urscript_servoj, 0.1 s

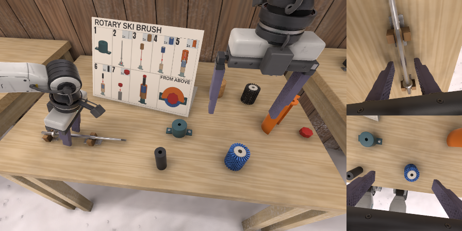R joints 115 33 -98 103 -68 91 -112, 424 -121 210, 0 0 -100, 0 -100 0, 128. L joints 103 56 -121 109 -103 86 144, 426 380 24, 0 38 -93, -100 0 0, 45. Torso joints 258. Camera 148 8 484, 66 7 -75, 11 -99 0
servoj([2.0149, 0.5743, -1.7179, 1.7928, -1.1878, 1.5872, -1.9473]) # right
rq_move(0) # right
servoj([1.7895, 0.9735, -2.1078, 1.9001, -1.8025, 1.5071, 2.5146]) # left
rq_move(166) # left
set_torso([0.258])

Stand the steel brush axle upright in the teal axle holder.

servoj([1.7878, 0.9738, -2.1071, 1.9000, -1.8034, 1.5067, 2.5149]) # left
rq_move(245) # left
